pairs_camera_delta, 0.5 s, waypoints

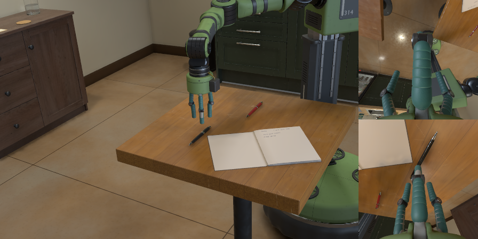R 73 -12 1409, 7 90 44, -88 26 -39, 46. L 696 -413 1218, 8 89 44, -97 16 -16, 102. Camera 679, -8 -89 -44

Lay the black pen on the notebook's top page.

R: position x=+11 y=+46 z=+16 rotation rx=+0.0 ry=+0.1 rz=+0.0 | L: position x=+0 y=+0 z=+0
